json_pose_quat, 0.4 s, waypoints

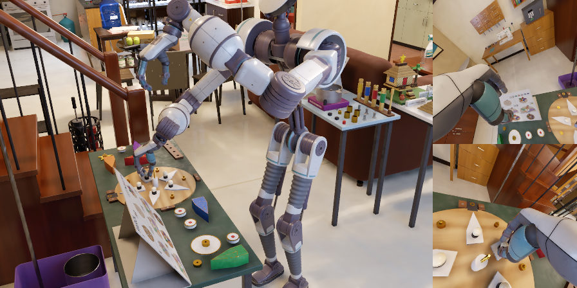R 609 -300 852, 1 0 -100, 58 -82 0, 14, tips 24 40 154, 31 74 154, 5 75 154. L 694 7 1370, -1 0 -100, -100 0 1, 50, tips 22 -23 153, 30 -93 155, 6 -93 154. Camera 1435 1263 1819, -56 -70 -43, -77 64 -3
{"right": {"position": [0.609, -0.300, 0.852], "rotation": [0.000, 0.953, 0.303, 0.005], "gripper": 0.014, "thumb": [0.024, 0.040, 0.154], "index": [0.031, 0.074, 0.154], "middle": [0.005, 0.075, 0.154]}, "left": {"position": [0.694, 0.007, 1.370], "rotation": [0.003, 0.707, -0.707, -0.001], "gripper": 0.050, "thumb": [0.022, -0.023, 0.153], "index": [0.030, -0.093, 0.155], "middle": [0.006, -0.093, 0.154]}}

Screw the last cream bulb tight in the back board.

{"right": {"position": [0.605, -0.300, 0.851], "rotation": [-0.002, 0.772, 0.636, 0.002], "gripper": 0.024, "thumb": [0.022, 0.035, 0.153], "index": [0.030, 0.080, 0.154], "middle": [0.005, 0.080, 0.154]}, "left": {"position": [0.694, 0.006, 1.371], "gripper": 0.051, "thumb": [0.022, -0.022, 0.154], "index": [0.030, -0.094, 0.155], "middle": [0.006, -0.093, 0.155]}}
